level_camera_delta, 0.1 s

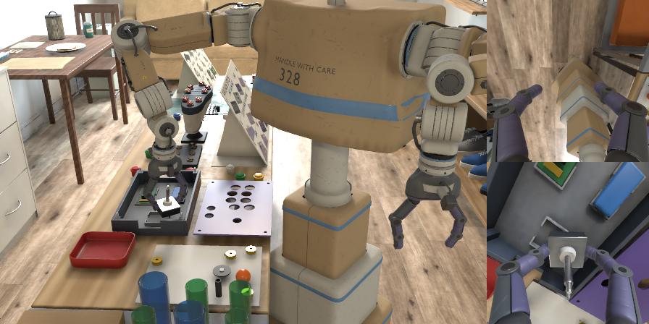R -222 690 1214, -5 100 7, 85 0 52, 47, tips 0 -33 146, 0 30 146. L 323 536 785, 0 100 0, -100 0 -2, 78, tips 0 48 146, 0 -47 147. Base. Camera 749, -1 43 90, 100 2 0

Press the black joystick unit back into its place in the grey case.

R495499499496514498485t500534487i500452476 L500500500500500500501t500500500i500499500 B500500500
